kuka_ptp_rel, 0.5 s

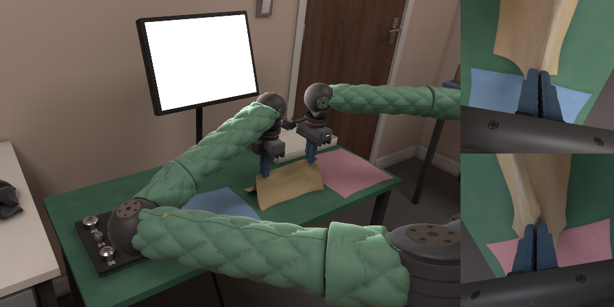R joints 91 22 -88 100 91 -92 -26, 738 75 102, 0 0 -100, 97 24 0, 3. L joints 74 53 -66 116 85 -104 -16, 695 251 102, 0 0 -100, -97 -24 0, 2. Torso joints 473. Base. Camera -249 696 727, 83 -29 -48, -31 -95 4

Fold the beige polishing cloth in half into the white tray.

R: PTP_REL {A1 2.25, A2 -0.21, A3 1.78, A4 -0.55, A5 2.47, A6 -2.25, A7 -0.14}
R: GRIP(0.0)
L: PTP_REL {A1 6.01, A2 0.28, A3 -2.63, A4 -0.46, A5 4.23, A6 -0.48, A7 0.69}
L: GRIP(0.3)
